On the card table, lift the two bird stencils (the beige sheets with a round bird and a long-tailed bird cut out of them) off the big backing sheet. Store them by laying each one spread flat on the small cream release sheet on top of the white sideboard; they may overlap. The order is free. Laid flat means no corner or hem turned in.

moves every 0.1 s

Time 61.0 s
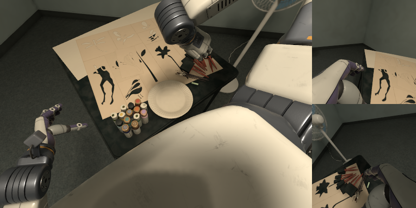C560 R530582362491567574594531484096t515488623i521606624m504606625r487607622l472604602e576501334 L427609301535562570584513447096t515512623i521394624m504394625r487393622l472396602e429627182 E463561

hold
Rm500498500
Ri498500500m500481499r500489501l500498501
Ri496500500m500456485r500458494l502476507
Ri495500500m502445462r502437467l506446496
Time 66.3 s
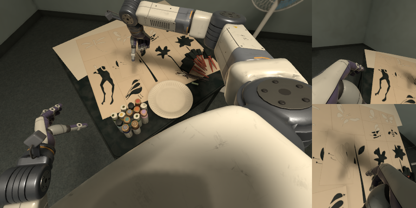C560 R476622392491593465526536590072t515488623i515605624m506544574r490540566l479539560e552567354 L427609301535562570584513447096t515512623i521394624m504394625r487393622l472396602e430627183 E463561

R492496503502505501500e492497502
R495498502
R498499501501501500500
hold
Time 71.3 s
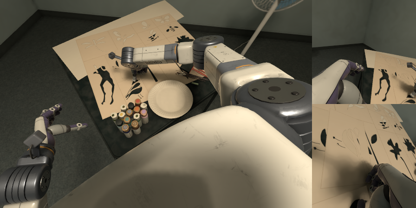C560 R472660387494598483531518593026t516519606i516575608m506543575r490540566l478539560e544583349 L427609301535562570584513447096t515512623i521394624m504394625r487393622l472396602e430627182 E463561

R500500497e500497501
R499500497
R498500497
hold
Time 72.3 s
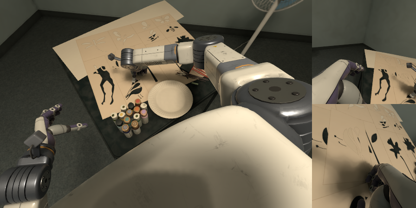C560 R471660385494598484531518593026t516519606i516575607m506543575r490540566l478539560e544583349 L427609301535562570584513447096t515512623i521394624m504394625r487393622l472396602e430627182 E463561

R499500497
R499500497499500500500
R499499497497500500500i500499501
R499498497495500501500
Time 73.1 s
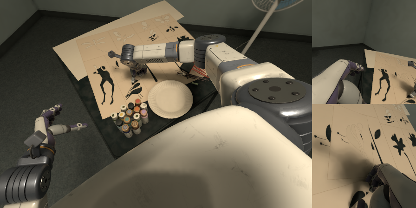C560 R471659383491596474530527591025t516519606i516575608m506543575r490540566l478539560e545582349 L427609301535562570584513447096t515512623i521394624m504394625r487393622l472396602e429627182 E463561

hold
hold
hold
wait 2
R500498500496500501500
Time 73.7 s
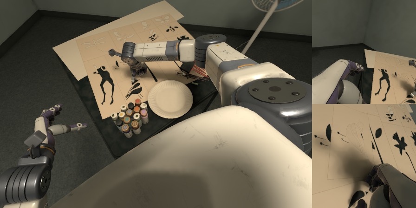C560 R471658383490595470530531590025t516519606i516575608m506543575r490540566l478539560e545582349 L427609301535562570584513447096t515512623i521394624m504394625r487393622l472396602e430627182 E463561

R500496499491500503500
R500495499487500504500
R500495498486500505500
R499495498486500505500
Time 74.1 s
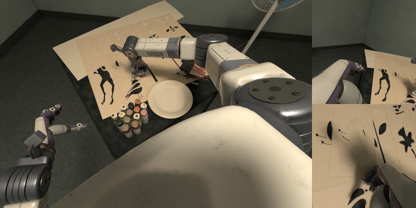C560 R470657382486590458528544585025t516519606i516575608m506543575r490540566l478539560e545582349 L427609301535562570584513447096t515512623i521394624m504394625r487393622l472396602e429627182 E463561

R499495499486500505500
R499494499486500504500
R500494500487500504500
R500496500491500503500
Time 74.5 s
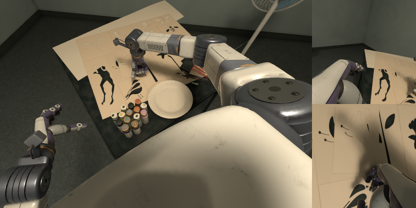C560 R470654381481579442525561575025t516519606i516575608m506543575r490540566l478539560e544582349 L427609301535562570584513447096t515512623i521394624m504394625r487393622l472396602e430627182 E463561

hold
hold
hold
R500502500505500498500
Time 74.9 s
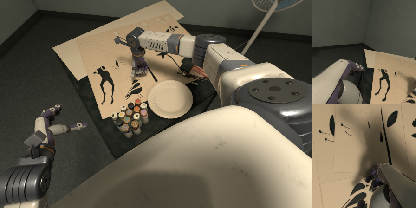C560 R470653381479575437524566571025t516519606i516575608m506543575r490540566l478539560e544582349 L427609301535562570584513447096t515512623i521394624m504394625r487393622l472396602e430627182 E463561

R500504500510500497500
R500505499514500496500
R500506499515500495500i500501500e503496502
R500506499516500494500
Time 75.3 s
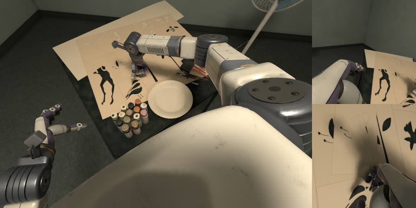C560 R470656381484586451527552581025t516519606i516575608m506543575r490540566l478539560e545581350 L427609301535562570584513447096t515512623i521394624m504394625r487393622l472396602e429627182 E463561

R499506499517500494500
R499507497517500495500
R499506497515500495500
R500503498510500497500
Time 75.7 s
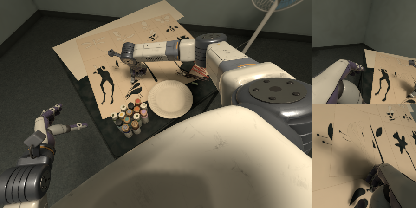C560 R470658381490596472530530591026t516519606i516576608m506543575r490540566l478539560e545582350 L427609301535562570584513447096t515512623i521394624m504394625r487393622l472396602e429627183 E463561

hold
R500501500
hold
hold
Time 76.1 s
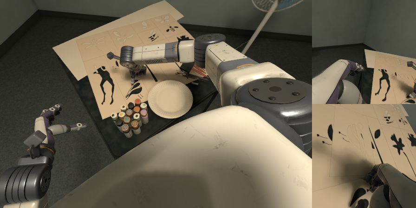C560 R470659381491597476530526592026t516519606i516576608m506543575r490540566l478539560e544582349 L427609301535562570584513447096t515512623i521394624m504394625r487393622l472396602e429627182 E463561

L498504510499502500500
L497509521498504501500
L495514534497507501500
L495517541496509501500
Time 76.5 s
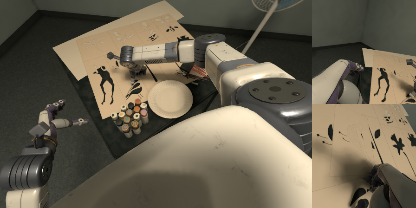C560 R470659381491597476530526592026t516519606i516576608m506543575r490540566l478539560e544582349 L426612308538564566581512442096t515512623i521394624m504394625r487393622l472396602e425627189 E463561

L494518546495510501500
L494519547495510502500
L493519547495509502500
L493519547496509502500
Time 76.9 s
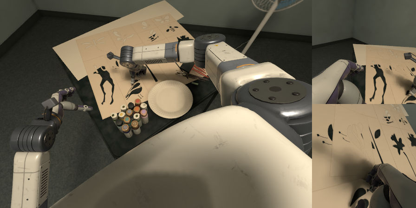C560 R470659381491597476530526592026t516519606i516576608m506543575r490540566l478539560e544582349 L424620326545570556572509431096t515512623i521394624m504394625r487393622l472396602e416625207 E463561

L494519548496510501500
L494520548495510501500
L494520547495510502500
L494520548495510502500
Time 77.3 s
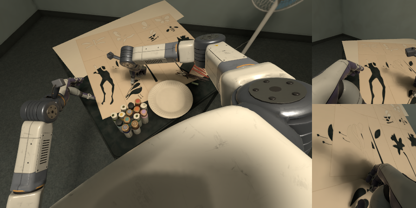C560 R470659381491597476530526592026t516519606i516576608m506543575r490540566l478539560e544582349 L422627343550573546562506422096t515512623i521394624m504394625r487393622l472396602e410619225 E463561

L494519548496509502500
L494519547496509502500
L494519545496509502500
L494517542496508501500
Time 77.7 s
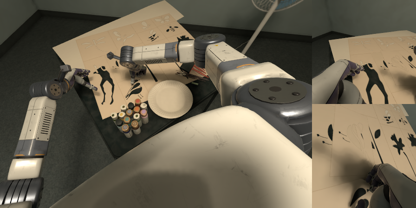C560 R470659381491597476530526592026t516519606i516576608m506543575r490540566l478539560e544582349 L420635362554577534551502414096t515512623i521394624m504394625r487393622l472396602e409609244 E463561

L496514534497506501500
L498510523498504501500
L500505511499502501500
L500501504
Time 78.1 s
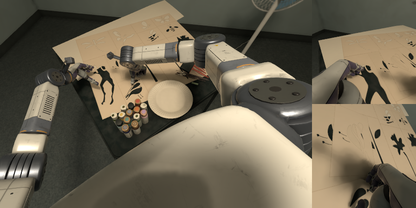C560 R470659381491597476530526592026t516519606i516576608m506543575r490540566l478539560e544582349 L418641374556579526543499410096t515512623i521394624m504394625r487393622l472396602e412601257 E463561

L500500500500500501500
L500500500
hold
R500501500502500499500
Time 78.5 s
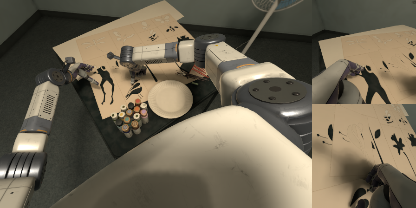C560 R470659381491597476530526592026t516519606i516576608m506543575r490540566l478539560e544582349 L418641374555579526543499410096t515512623i521394624m504394625r487393622l472396602e412601257 E463561

R500503500507500497500
R500504500511500496500
R500505500512500496500
R500504501509500497500
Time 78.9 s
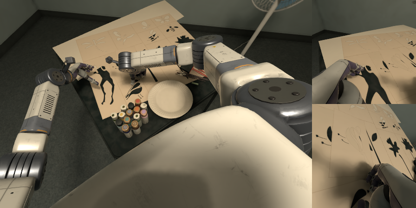C560 R470660382496599488531513594026t516519606i516576608m506543575r490540566l478539560e543583349 L418641374555579526543499410096t515512623i521394624m504394625r487393622l472396602e412601258 E463561

hold
hold
hold
R501500502t501505500i501495500
R502500504
